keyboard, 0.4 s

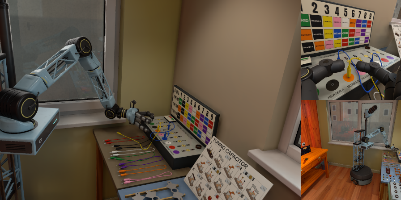R 73 713 1546, 98 4 -22, -22 -1 -98, 23, tips 0 -25 158, 30 117 164, 0 21 160, -30 117 164. Base. Camera 1631, 3 35 94, 100 -8 0

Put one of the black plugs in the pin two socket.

> a5 r15 w1 index 0 3 -4 ring 0 1 -1
